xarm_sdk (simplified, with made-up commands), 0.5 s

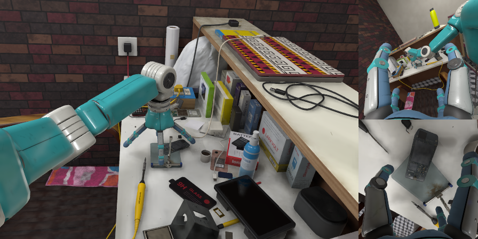R 541 -516 37, -1 -5 -100, -100 3 1, 123, tips 0 -68 123, 96 0 108, 0 68 124, -96 0 109. L 339 61 345, 8 -99 -7, -95 -10 31, 126, tips 0 73 123, 73 0 123, 0 -73 123, -73 0 123. Camera -131 -443 528, 85 -16 -51, -14 -99 7
right.set_servo_cartesian([540.6, -515.6, 36.6, 179.3, -2.6, -91.6])
right.set_gripper_position(826)
right.move_thumb(0.0, -68.1, 123.2)
right.move_index(95.9, 0.0, 108.5)
right.move_middle(0.0, 67.9, 123.5)
right.move_ring(-95.6, 0.0, 108.9)
left.set_servo_cartesian([339.0, 61.0, 345.4, 102.7, -71.6, -7.4])
left.set_gripper_position(850)
left.move_thumb(0.0, 72.7, 123.1)
left.move_index(72.8, 0.0, 123.1)
left.move_middle(0.0, -72.8, 123.1)
left.move_ring(-72.8, 0.0, 123.1)

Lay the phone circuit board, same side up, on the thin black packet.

right.set_servo_cartesian([566.4, -517.1, 36.6, 179.3, -2.6, -91.7])
right.set_gripper_position(591)
right.move_thumb(0.0, -53.2, 123.3)
right.move_index(95.3, 0.0, 108.9)
right.move_middle(0.0, 46.6, 123.6)
right.move_ring(-95.0, 0.0, 109.3)
left.set_servo_cartesian([339.1, 60.9, 345.4, 102.8, -71.6, -7.4])
